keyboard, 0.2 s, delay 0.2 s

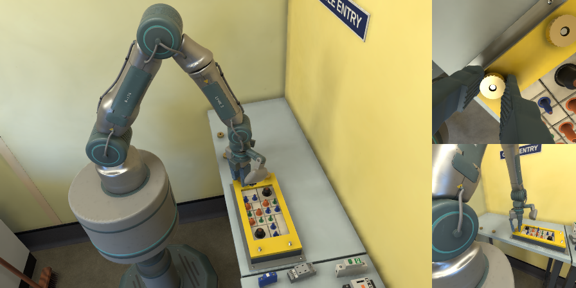R 2 914 799, 1 100 0, 66 0 -75, 26. Base. Camera 973, -7 67 74, 99 11 0

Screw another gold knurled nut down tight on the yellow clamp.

> e1 x26
